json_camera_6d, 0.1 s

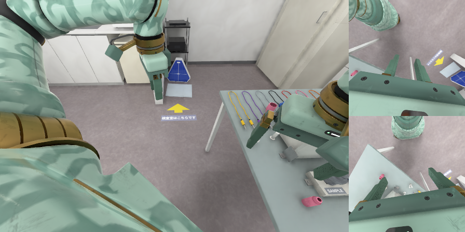R 217 80 259, 0 67 74, -85 -40 35, 110. L -55 -78 400, 1 67 75, -36 -69 62, 42. Base. Head 39 48. Camera 577, 0 -67 -74
{"right": {"position": [0.217, 0.080, 0.259], "rotation": [-0.531, 0.631, -0.565, -0.847, -0.396, 0.355], "gripper": 0.110}, "left": {"position": [-0.055, -0.078, 0.400], "rotation": [-0.932, 0.275, -0.235, -0.362, -0.693, 0.624], "gripper": 0.042}, "base": [0.000, 0.000, 0.000], "head": [0.676, 0.839]}

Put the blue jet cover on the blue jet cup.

{"right": {"position": [0.216, 0.079, 0.260], "rotation": [-0.531, 0.631, -0.566, -0.847, -0.395, 0.355], "gripper": 0.110}, "left": {"position": [-0.055, -0.078, 0.401], "rotation": [-0.932, 0.275, -0.235, -0.362, -0.693, 0.624], "gripper": 0.042}, "base": [0.004, 0.001, 0.000], "head": [0.676, 0.839]}
